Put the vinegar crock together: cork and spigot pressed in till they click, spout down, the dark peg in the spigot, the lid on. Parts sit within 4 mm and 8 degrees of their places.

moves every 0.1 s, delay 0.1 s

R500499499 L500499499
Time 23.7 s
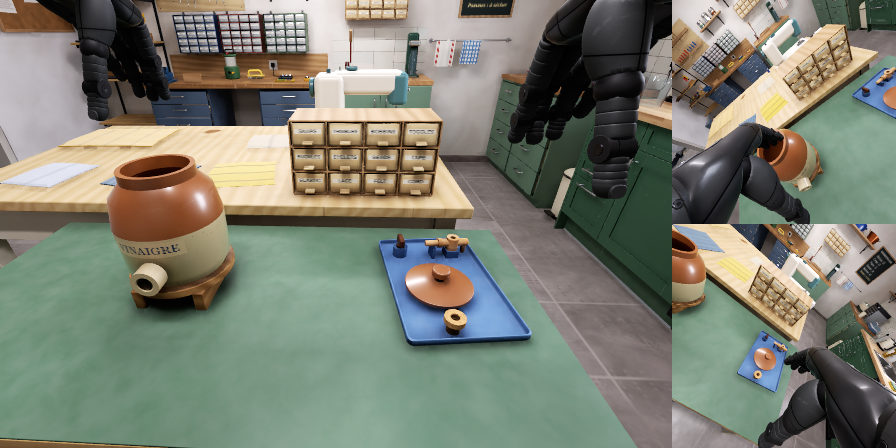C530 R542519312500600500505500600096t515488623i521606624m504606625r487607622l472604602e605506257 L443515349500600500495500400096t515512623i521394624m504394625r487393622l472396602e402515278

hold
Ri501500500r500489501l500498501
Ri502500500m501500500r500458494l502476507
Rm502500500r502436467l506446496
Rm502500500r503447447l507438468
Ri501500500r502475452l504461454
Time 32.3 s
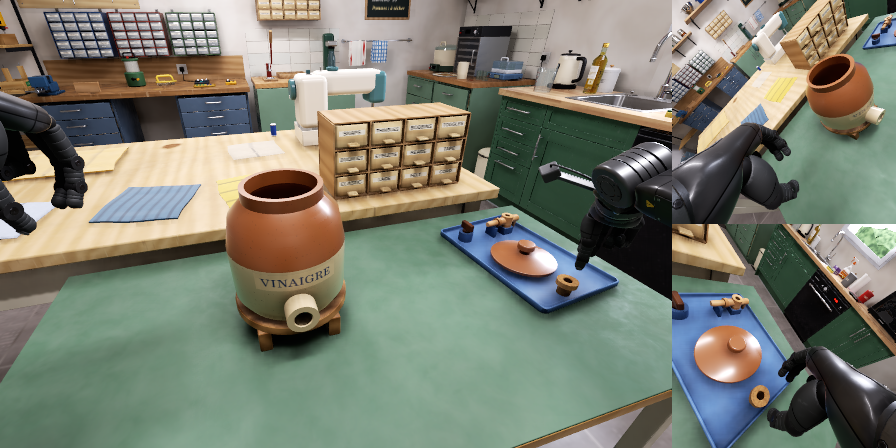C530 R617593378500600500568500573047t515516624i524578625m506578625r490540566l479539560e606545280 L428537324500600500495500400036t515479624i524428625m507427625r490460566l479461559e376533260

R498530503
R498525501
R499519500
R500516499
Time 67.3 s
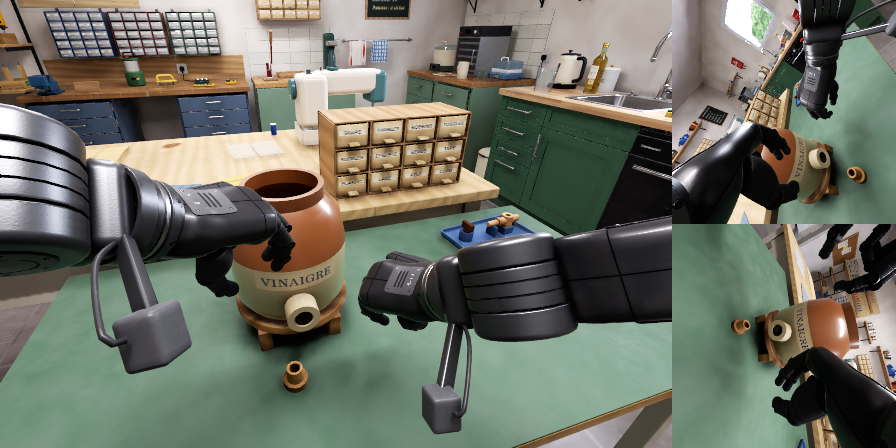C530 R521583332522587544416494554014t515532624i523561625m506561626r490540566l478539560e596509269 L477559323492590542425523437038t515480624i524426625m507426625r490460566l478461559e386535276

R518493503491518506500 L512547496503510511500
R518493503491519507500 L511548497504510511500e510514514
R518492503491519507500 L511547497504510511500
R517493503492518506500 L511545496504510510500
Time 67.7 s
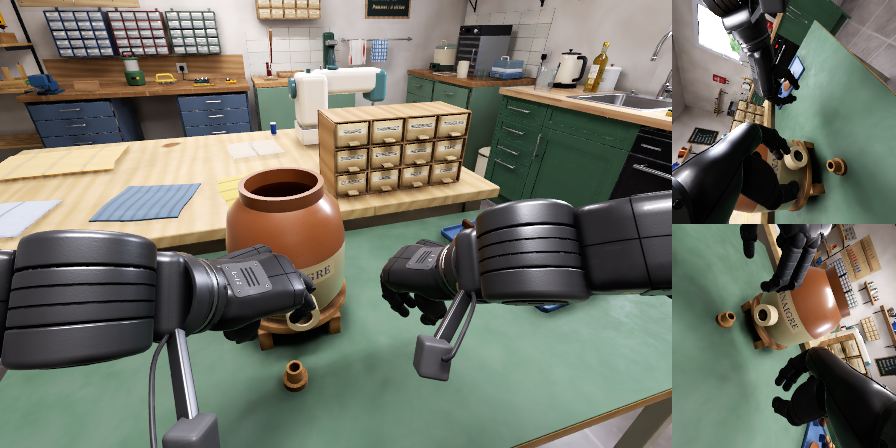C531 R528581333523593528432495573014t515532624i523561625m506561626r490540566l478539560e600511267 L481576321485587547415513449038t515480624i524426625m507426625r490460566l478461559e389540281

R516494503493516505500e507507500 L510541497503509509500
R514495503494514505500e508511502 L508535498502508508500
R511497502495511504500e508510502 L506528498502506507500
R508497501496507503500 L505520498502505505500
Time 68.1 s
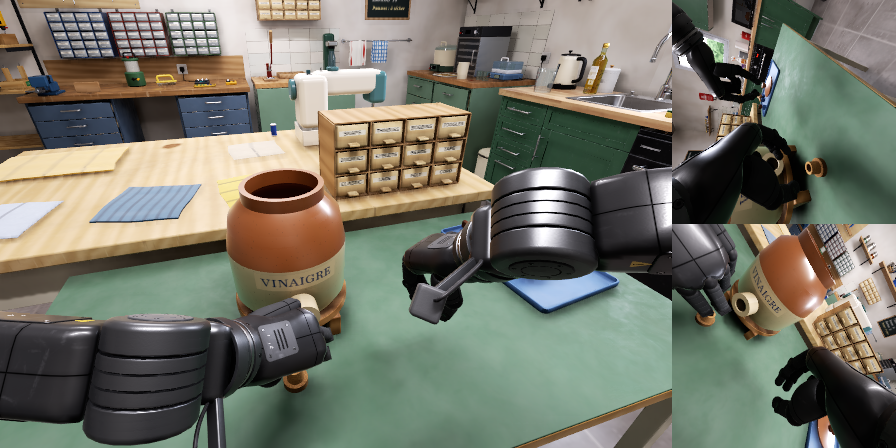C530 R534580334520597514450498587014t515532624i523561625m506561626r490540566l478539560e602513267 L485593321480583553408504460038t515480624i524426625m507426625r490460566l478461559e393546286

R504498499498504501500 L503511498
R501498499
hold
hold
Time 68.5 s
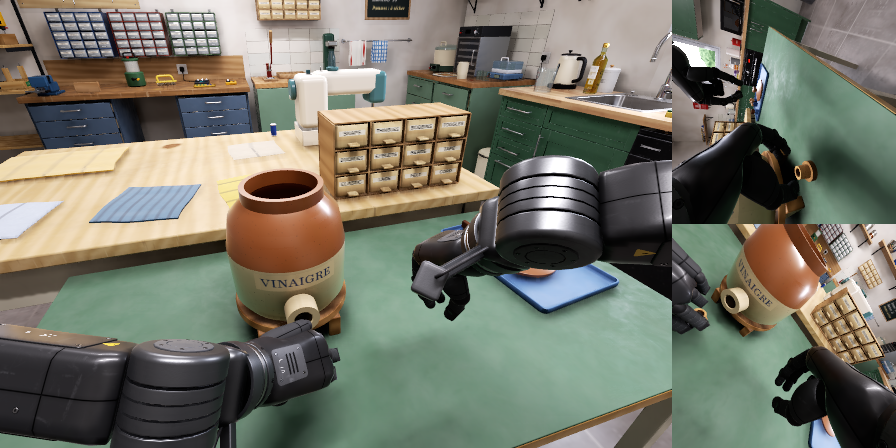C530 R536579334519598509456500590014t515532624i523561625m506561626r490540566l478539560e603514267 L486598321479581555407500464038t515480624i524426625m507426625r490460566l478461559e395549288

hold
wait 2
L499499499
R499499499
L499499499
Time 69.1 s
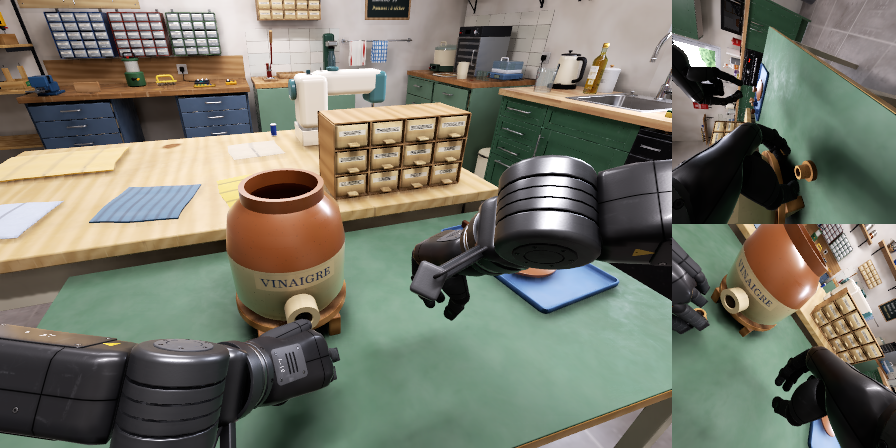C530 R536579334519598509456500590014t515532624i523561625m506561626r490540566l478539560e603514267 L486598321479581555407500464038t515480624i524426625m507426625r490460566l478461559e395549288

hold
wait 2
L499506507
L499512514
L498517519
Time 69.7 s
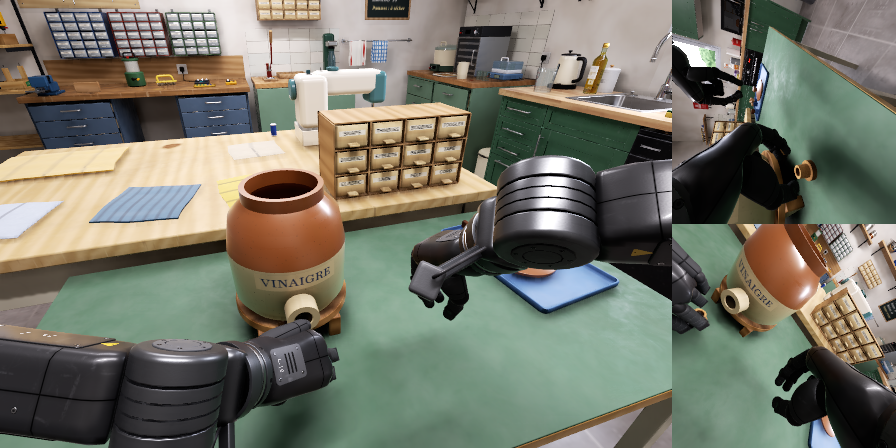C530 R535579334519598509456500590014t515532624i523561625m506561626r490540566l478539560e603514267 L486599322479581555407500464038t515480624i524426625m507426625r490460566l478461559e395550288

R500499499 L498517518500499500500
L498515514e501506502
L498513509
L498511507
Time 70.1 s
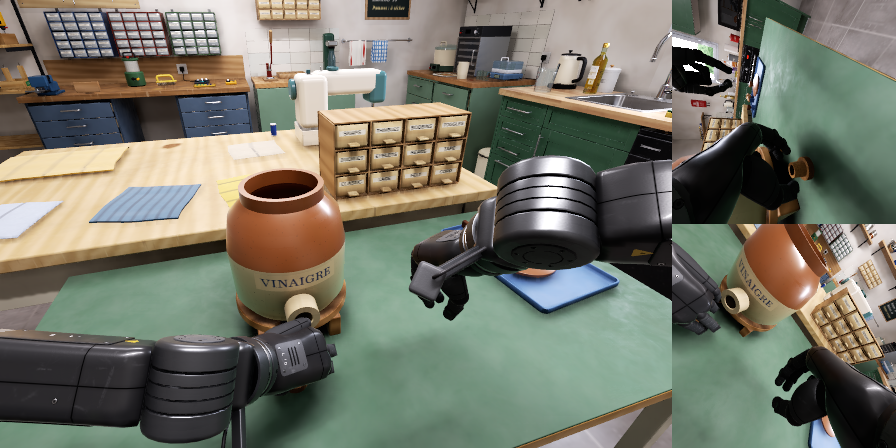C530 R535579334519598509456500590014t515532624i523561625m506561626r490540566l478539560e603514267 L485605328478581555407500463038t515480624i524426625m507426625r490460566l478461559e395553288

L497511506
L498507504
hold
hold
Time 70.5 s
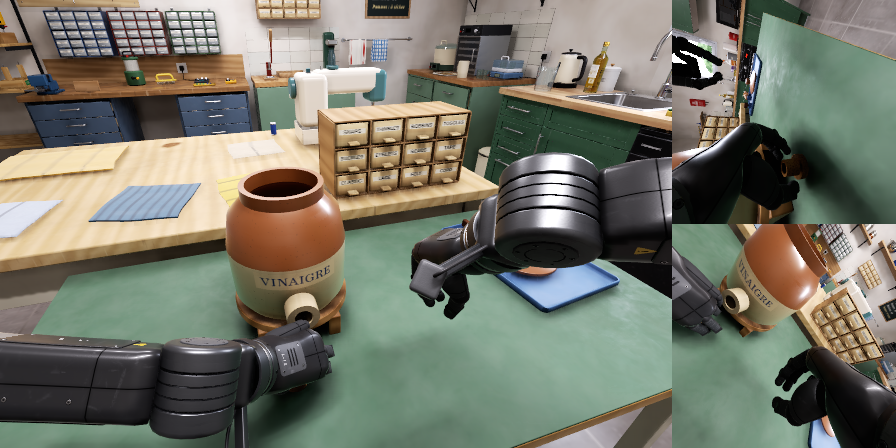C531 R535579334519598509456500590014t515532624i523561625m506561626r490540566l478539560e603513267 L484609331479581555407500463038t515480624i524426625m507426625r490460566l478461559e395555288

hold
R500499499499501502500t500494500i500506500m500506499 Lt500496500i500504500m500505500
R499499499498502505500t500489500i500512500m500512499
R499499498496504508500t501485500i500516500m500516500 Lt500496500i500504500m500505500
R499500498495505510500 Lt500497500i500504500m500505500
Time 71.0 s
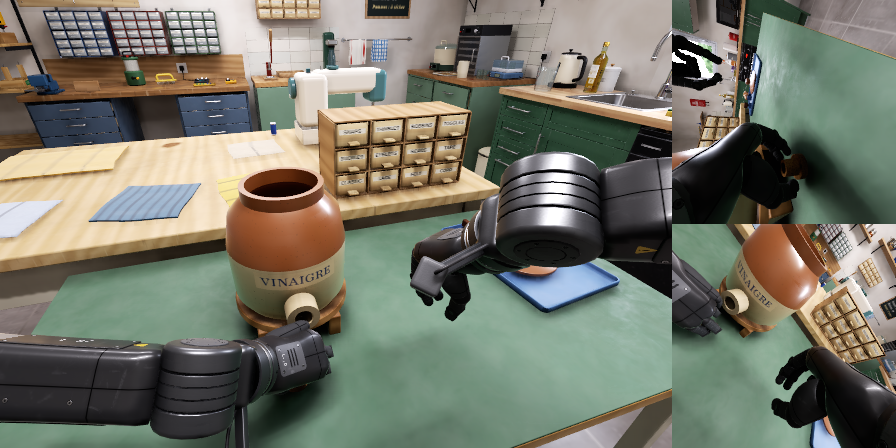C531 R535579334516598508457500590024t514528624i523566625m506566625r490540566l478539560e604514267 L484609331479581555407500463033t515477624i524429625m507430625r490460566l478461559e395555288

R498500497493507513500 Lt500497500i500504500m500505500
R497501497492508516500t500497500 L500498498t500497500i500504500m500505500
R497501497492509517500 L500495497t500497500i500504500m500505500
R498502497492509517500 L501491494t500496500i500504500m500505500
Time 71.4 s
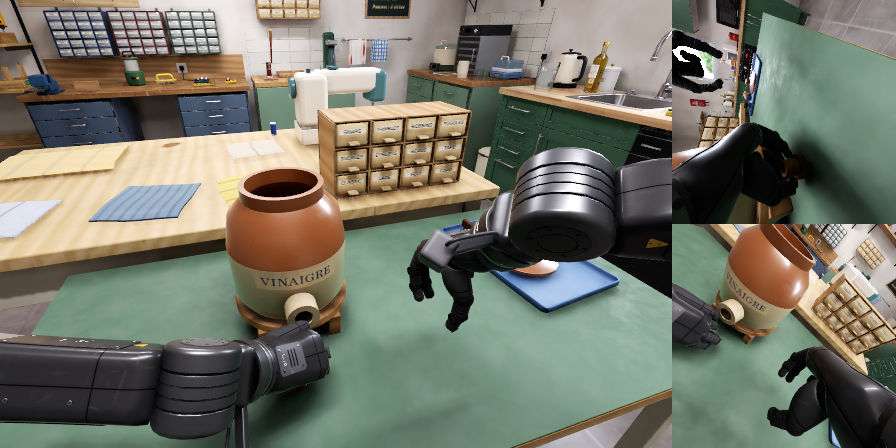C531 R534579333501600499465501594046t515517624i523578625m506578625r490540566l478539560e607518266 L484609331479581555407500463024t515474624i524434625m507435625r490460566l478461559e395555288

R498502497491509518500e511512497 L504487488i500504500m500505500
R497501496491509518500 L506485482t499501500i500504500m499500500
R497501496491510518500 L508482482498499496500t500495499i499501500m499502499
R497502496492509517500 L509481485496497492500t500489497i499502499m499505497r500499498l501499498
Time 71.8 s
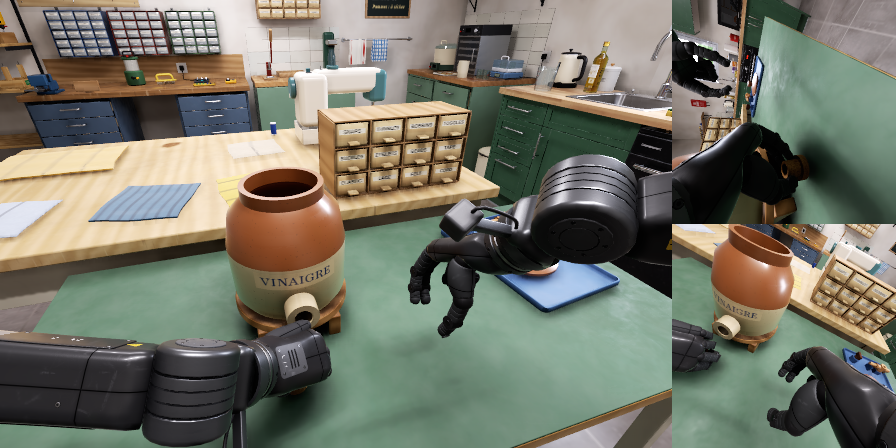C531 R532580332477597489475505597047t515516624i523578625m506578625r490540566l478539560e612522265 L485605327479581555407500463020t515473625i524437625m507439626r490460566l478461559e395553288

R497503496492509517500 L508483492494494487500t502484496i499504498m500507497r500500497
R497503496492509517500 L506487496492493484500t501486496i499506498l501499497
R497503496491509518500 L504489500491492481500t501486496i499507498m500507497r500500497
R497503496491509518500 L503489501491492481500r500500497l500500498e488507490
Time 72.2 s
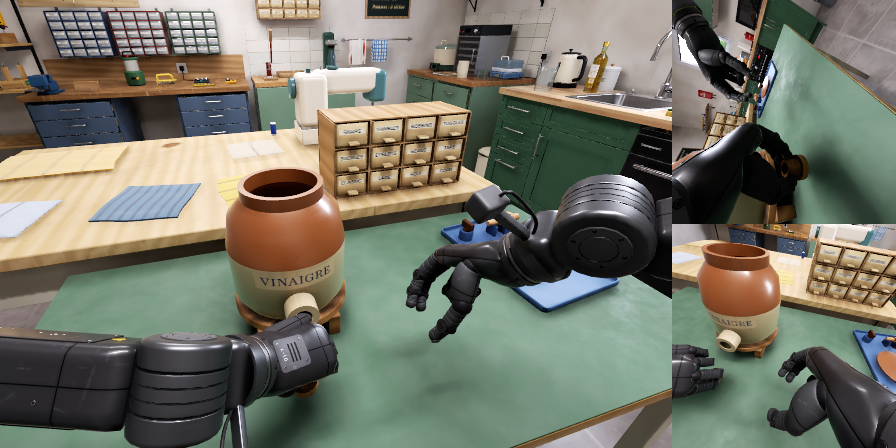C531 R530581330454587483485511598047t515516624i523578625m506578625r490540566l478539560e616528264 L489600323488587548410511458018t516471624i524436625m506439625r490460564l479460557e394553288

R497503496491509518500 L504488501492492481500l500500498e489507491
R496502496492509517500 L505489501492492481500r500500497l500500498e490508492
R497504495491509517500 L505490501492492481500
R496504495491509517500 L505489502491492480500r500499497l500499498
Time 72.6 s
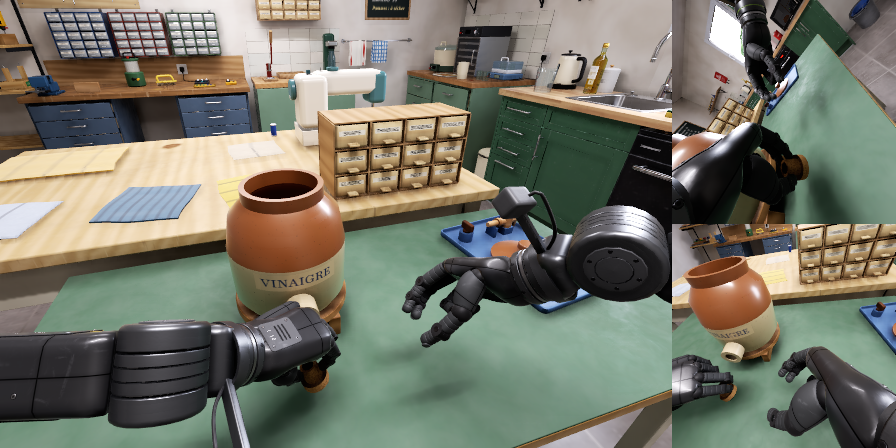C530 R528582329434572480493520598047t515516624i523578625m506578625r490540566l478539560e620534262 L491596323506593537420527446018t516470624i524436625m506439625r490460561l479460555e390556284

R496504495491510518500 L505489502491493480500
R496503495492510518500 L505489502492493481500
R496503495492509518500 L505490501492492481500r500499498l500499498
R496504495491509517500 L505490501492492481500
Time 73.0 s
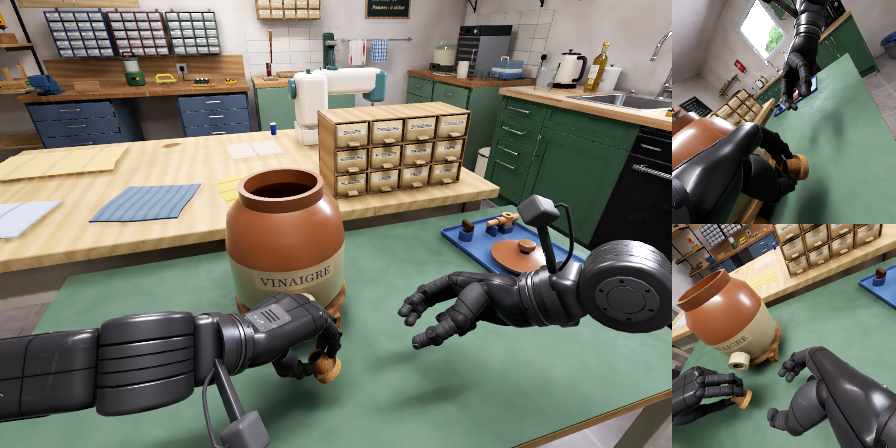C531 R526583328417553483500531595047t515516624i523578625m506578625r490540566l478539560e624540259 L494593324526592528434538435018t516470624i524436625m506439625r490459558l478459553e387561281

R496504495491509517500e504508496 L505490501491492481500
R495504494491509517500e504508496 L505490502491492481500r500499499
R495504494492509518500e503508497 L505490501492492481500
R495505494492509518500e503510498 L505492501492492481500
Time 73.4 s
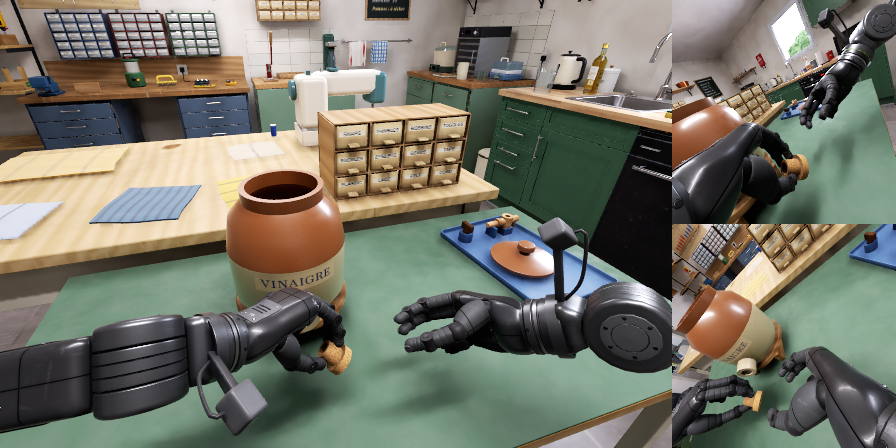C530 R524585327405530489502542591047t515516624i523578625m506578625r490540566l478539560e626544258 L497589325546586521452544424018t516470624i524436625m506439625r490458556l478458551e385567280

R495504495492509518500e501507500 L505490501492492481500
R494504494491509517500e501504501 L505491501491492481500
R494504494492509516500e499502503 L505491500492493483500
R494503494492508515500e497501505 L504493499494494485500
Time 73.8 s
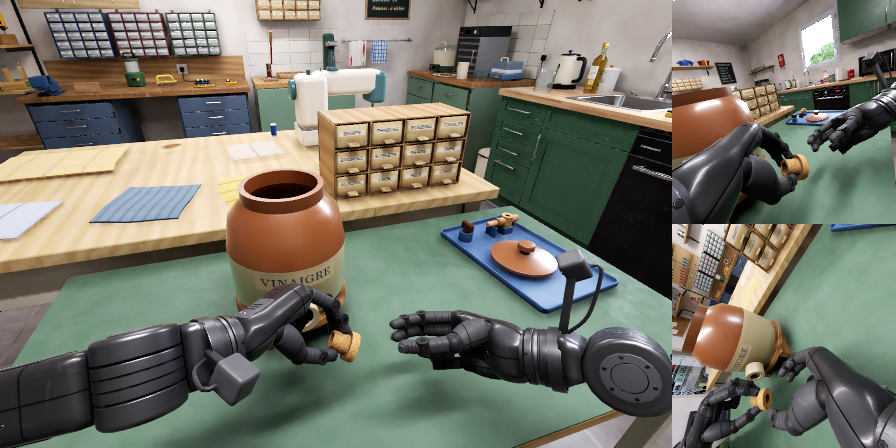C530 R522585325400507498502552585047t515516624i523578625m506578625r490540566l478539560e626547257 L499585325564575518472545415018t516470624i524436625m506439625r490458556l478458551e385573278

R495501495494506512500e498500504 L503494499496496489500
R496501496495505509500e498502504 L502496499497497493500
R498501497497504507500e500503502
R499501498498503505500
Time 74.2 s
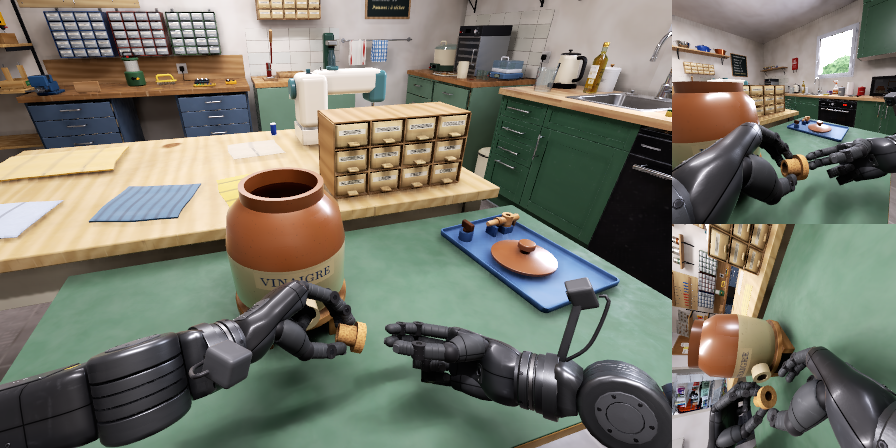C530 R520586324401490507500560580047t515516624i523578625m506578625r490540566l478539560e626547259 L501583325574565517484542411018t516470624i524436625m506439625r490458556l478458551e386578277

R499501498 L500500499500500499500
L500499499
hold
hold
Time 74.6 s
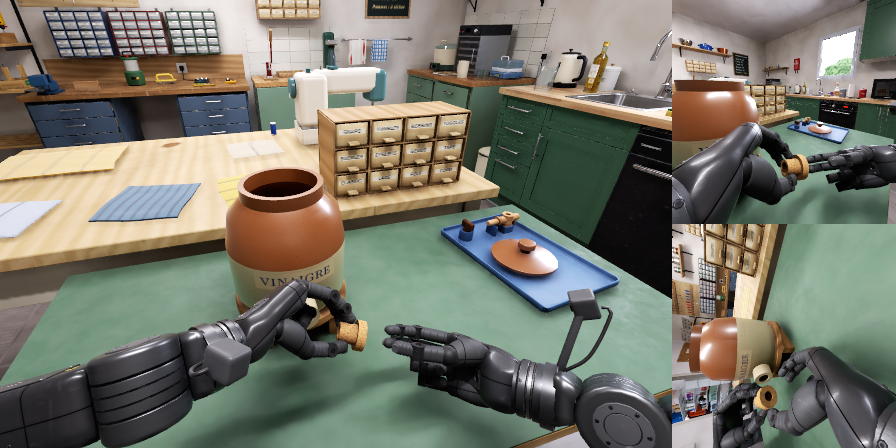C531 R520586323401486510500561579047t515516624i523578625m506578625r490540566l478539560e625547259 L501583325575564517485542410018t516470624i524436625m506439625r490458556l478458551e386579277

hold
R494499501500498503500
R488498502500497505500
R483499503500495506500
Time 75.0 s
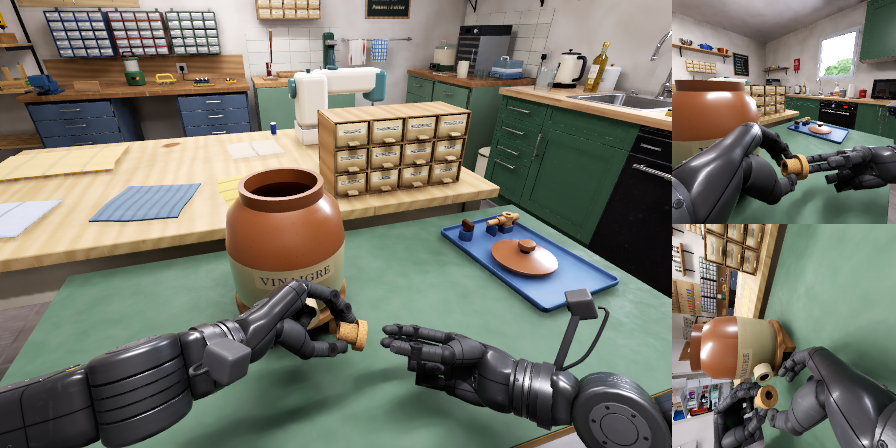C531 R518586324402484509497561579047t515516624i523578625m506578625r490540566l478539560e625548259 L501583325575564517485542410018t516470624i524436625m506439625r490458556l478458551e386579277

R482498502501495506500
R484498502
R486497501
R487496500500500501500
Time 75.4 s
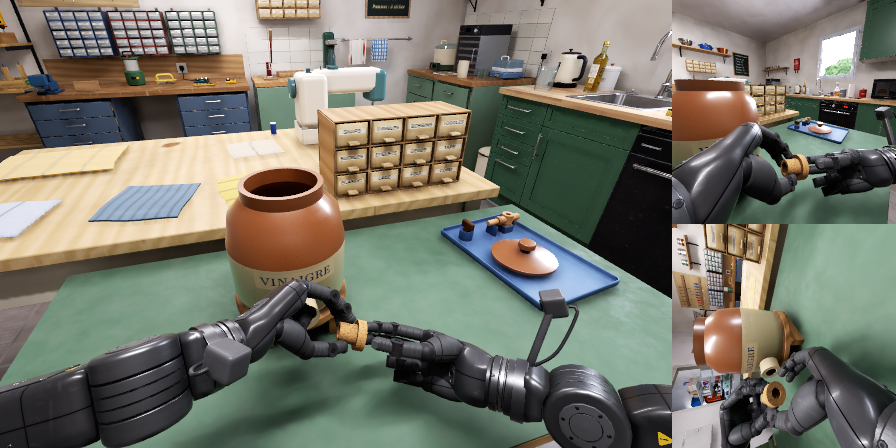C531 R512585325403478504489560579047t515516624i523578625m506578625r490540566l478539560e624558263 L501583325575564517485542410018t516470624i524436625m506439625r490458556l478458551e386579277

R487496499
hold
R497498499
hold
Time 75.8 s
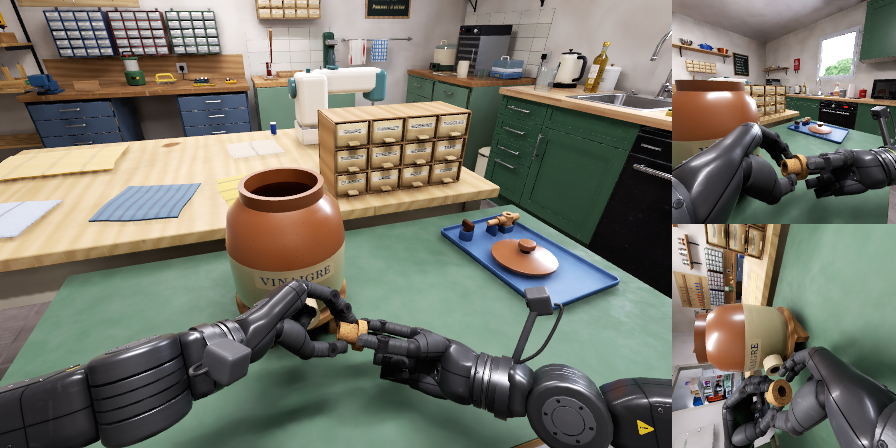C531 R509584325403477504489560579047t515516624i523578625m506578625r490540566l478539560e621554267 L501583325575564517485542410018t516470624i524436625m506439625r490458556l478458551e386579277

hold
Rt500503500i500498500m500497500
R499499499t500506500i500495500m500495500
Rm500495500
Rt500505500i500495500m500495500
Rt500504500i500496500m500495500
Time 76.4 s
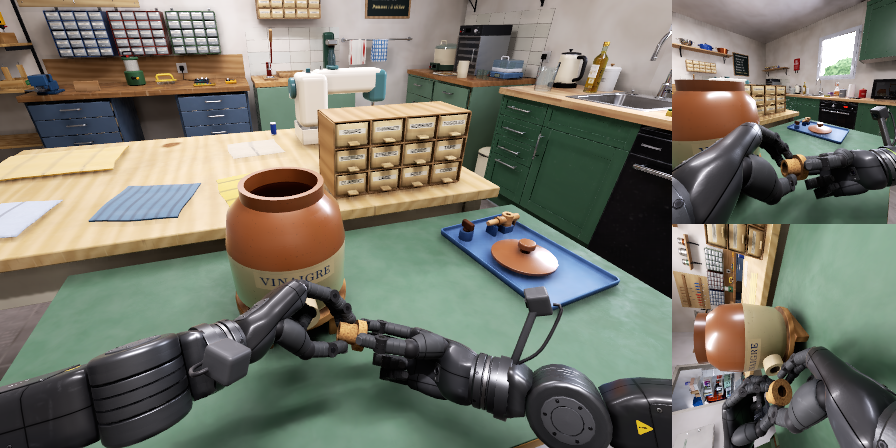C531 R508585325403477504489560579037t515521624i523573625m506573625r490540566l478539560e620554268 L501583325575564517485542410018t516470624i524436625m506439625r490458556l478458551e386579277

Rt500504500i500496500m500495500
Rt500499500i500496500m500499500
Rt500503499i500499500m500498499
Rt501510498i500497499m500495498r500500498l501500498
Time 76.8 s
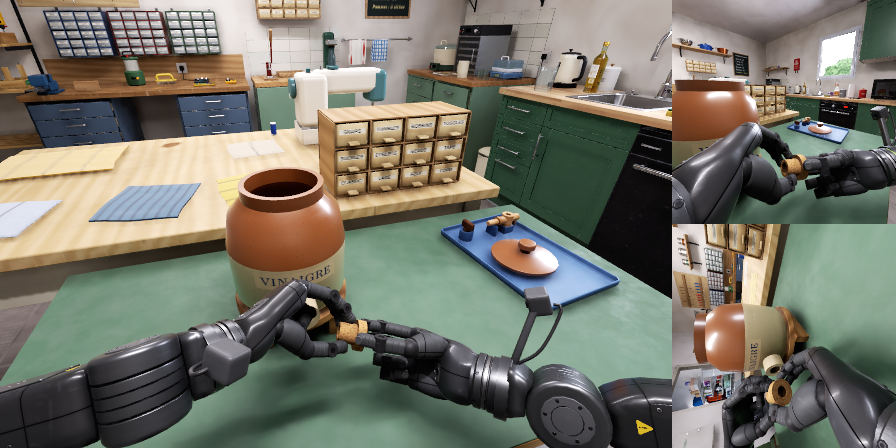C531 R509585325403477504489560579034t515521625i524570625m506570626r490540566l478539560e620554268 L501583325575564517485542410018t516470624i524436625m506439625r490458556l478458551e386579277

Rt501517496i499495498m500493497r500500497
Rt501518496i499493498m500492497l501501497
Ri499492499r500500497l501500497
Rm500492498r500500497 Lt500487497i499508498m500506498r499499500
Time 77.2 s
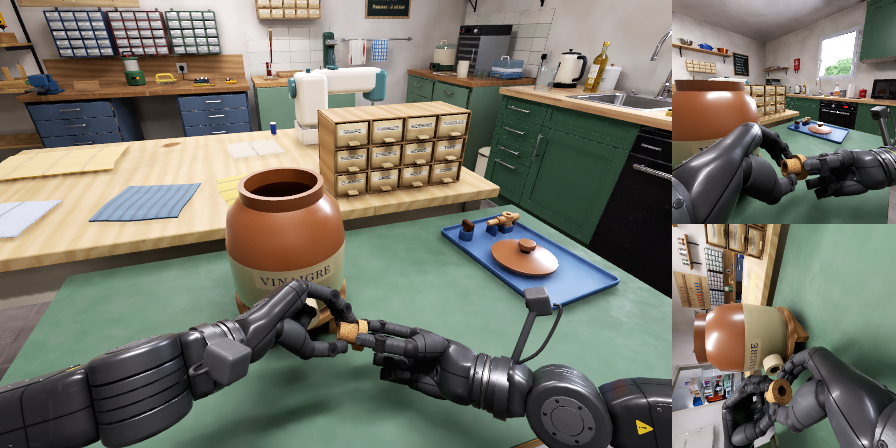C531 R508584325403477504489560579031t515524624i523570625m506569625r490540564l479540557e620554268 L501583325575564517485542410018t516470624i524436625m506439625r490458556l478458551e386579277

Rr500500497l500500498
Rr500500497l500500498
hold
Rr500500497l500501498
hold
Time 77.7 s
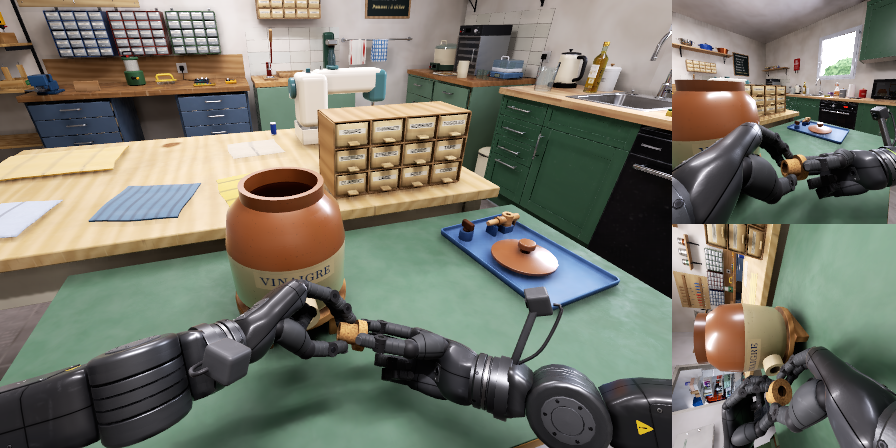C531 R509585325403477504489560579031t515524624i524570626m506569625r491540559l479540553e620554268 L501583325575564517485542410018t516470624i524437625m507439625r489457556l478458551e386579277

Lt500493498i499504499m500503499
Rt502517496r499501499l500501498 Lt500501500i500501500m500501500
Li500499500m500499500
Lt500501500i500498500m500498500
Ri499492498r500501499l500501499 Lt500501500i500497500m500497500
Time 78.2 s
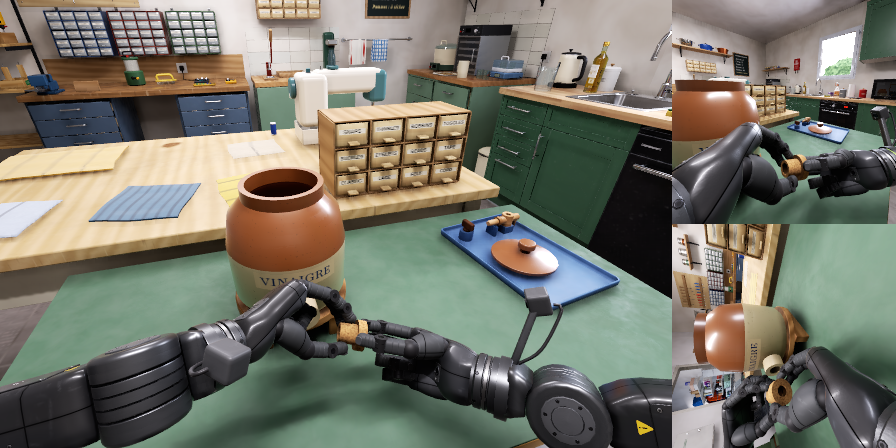C531 R509585325403477504489560579031t515524624i524570626m506569625r490541557l478541551e620554268 L501583325575564517485542410021t516472625i524436626m507438626r489457556l478458551e386579277

Lt500503500i500497500m500497500
Lt500507500i500493500m500491500r500502503l501502502
Rr500502499 Lt500506500r501503504l501502503
Lr500502506l501502506
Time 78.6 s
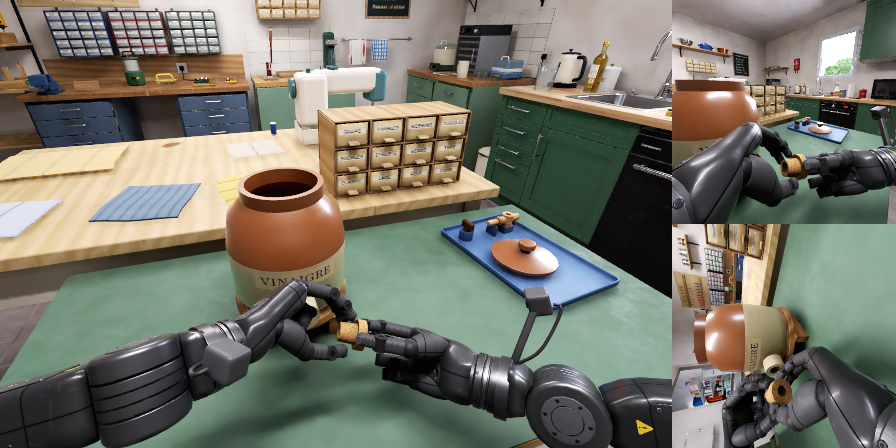C531 R509584325403477504489560579031t515524624i524570625m506569625r490541556l478542551e620554268 L501583325575564517485542410031t516477625i524430626m507432626r490458557l478459552e386579277

Ll500501504
hold
Lr500500502l500500502
Lr500500502
hold
L495497499t499500500r500500502l501500502
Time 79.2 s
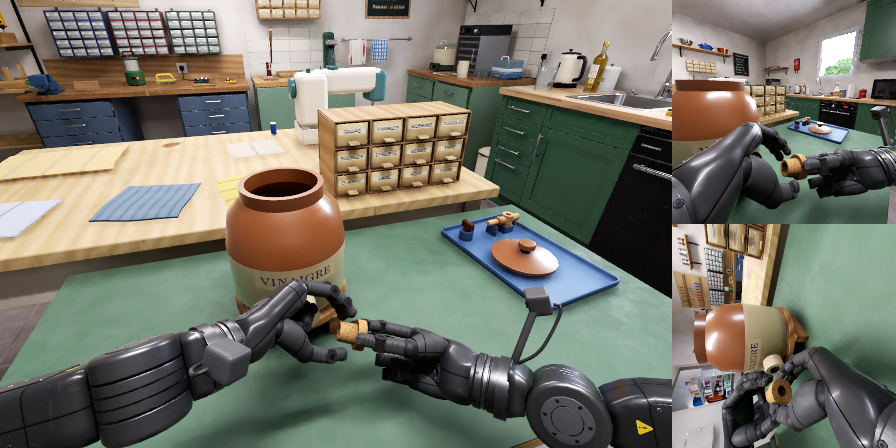C531 R508585325403477504489560579031t515524624i524570625m506569625r490543556l478542551e620554268 L501583325575564517485542410037t516479624i524427626m507428626r490460564l478461558e386579277

L487493498r500500502
L479488497500500501500
L476483496501500502500e481477483
R501499499500501500500 L476476495501500505500
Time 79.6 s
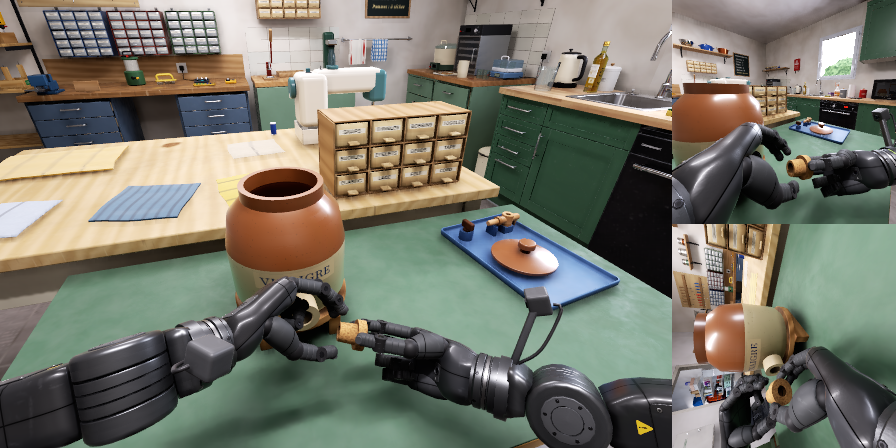C531 R508585325403477504489560579031t515524624i524570625m506569625r490543556l478542551e620554267 L497581325574564517485542410037t515479624i524427626m507428626r490460566l479461560e383576274

R504501498499503500500 L476465493502500508500
R502501496498506500500 L475456492502499511500
R498501496496510501500 L473448491503499514500
R494501496494514501500 L472444492503498516500
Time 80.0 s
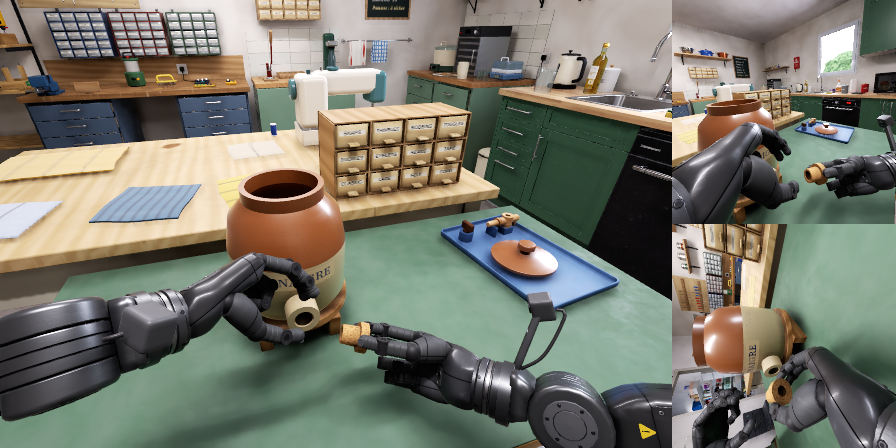C530 R509585325403477507491561579031t515524624i524570625m506569625r490543556l478542551e620552268 L488570323568570519482542411037t515479624i524427626m507428626r490460566l479461560e377565269

R492503495493517501500e476477520 L472444497503498517500
R490503495493519500500e474485522 L475447508503499518500
R490504495492520500500t503516496e474494523 L480453522503499520500
R490503495492520500500e472499524 L487463537503499520500e523471524
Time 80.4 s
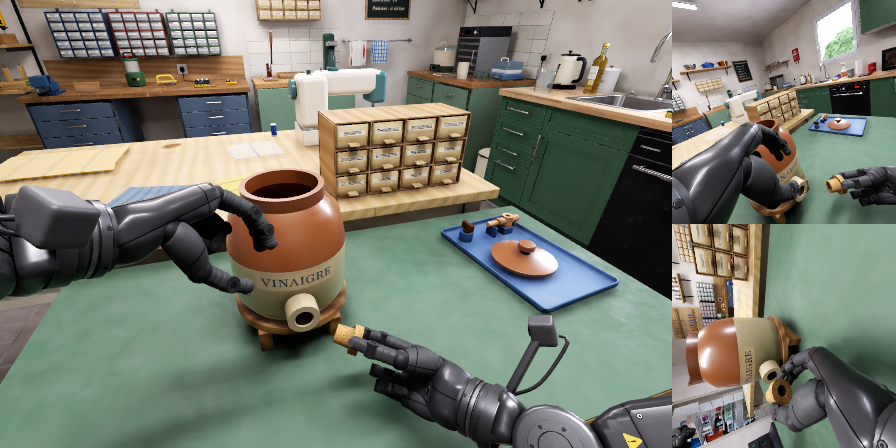C530 R507586324407477529506567574031t515524624i524570625m506569625r490543556l478542551e612543275 L477550323551582524475541412037t515479624i524427626m507428626r490460566l479461560e376551268

R490504494492520501500 L493472549503498521500
R489502494492519501500 L499481554504498519500
R488502494492519501500 L502489554504498517500
R488502495492520501500 L504495548503498513500
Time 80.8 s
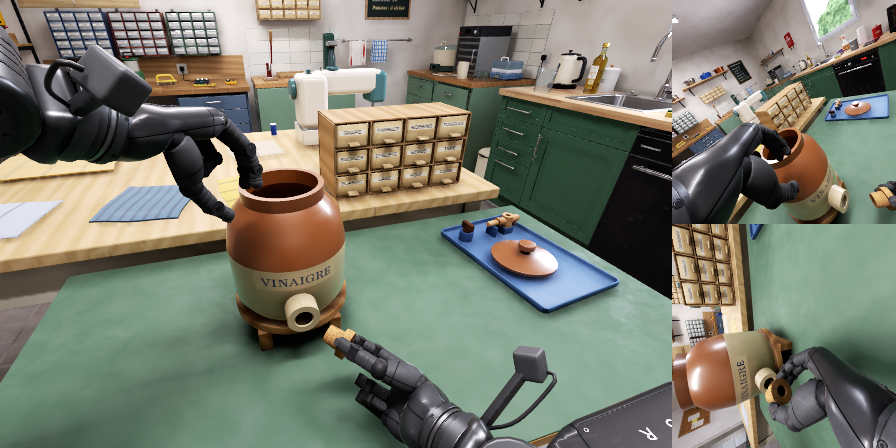C530 R503588324418481553523574563031t517524624i524570625m506569625r490543556l478542551e601542284 L472539340528592528466536413037t515479624i524427626m507428626r490460566l479461560e386541278

R488501495493520501500t500516496 L503497538503499510500
R488501495493520501500 L503498525502499506500
R489501496493519501500 L501499512502499503500
R489501496492520502500
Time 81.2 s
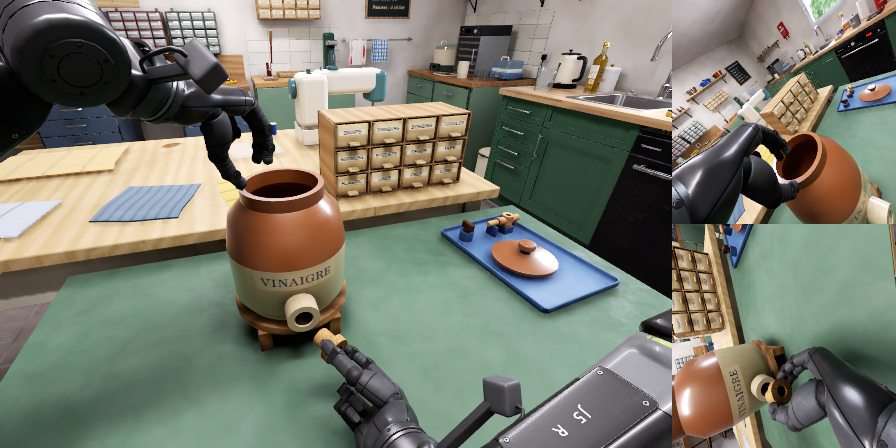C531 R499589323434487574537580547031t517524624i524570625m506569625r490543556l478542551e584543292 L473538355514594530462533414037t515479624i524427626m507428626r490460566l479461560e395538285

R489501497492520502500
R489500498493519501500e461504509
R490501500493519501500e462501506 Le499498499
R491500502494517501500
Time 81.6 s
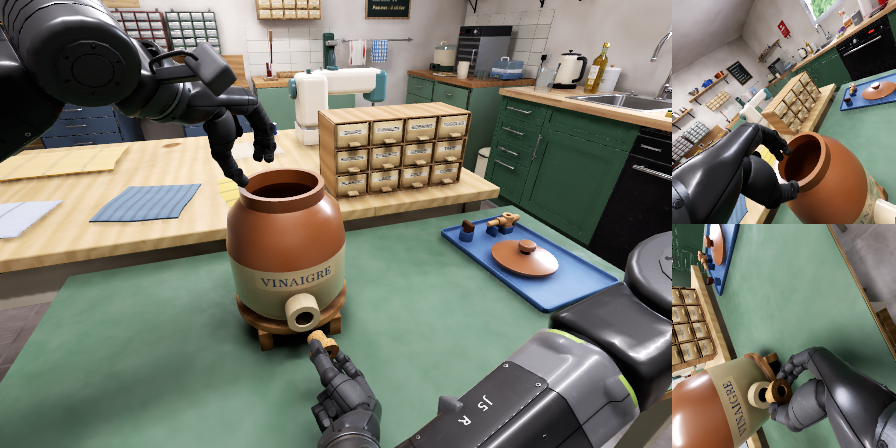C531 R496591322455495589545585528031t516524624i524570625m506569625r490543556l478542551e569546297 L473538356513594531462534414037t515479624i524427626m507428626r490460566l479461560e396537286

R489501505495513501500
R489501510497508500500
R490501515
R494500514
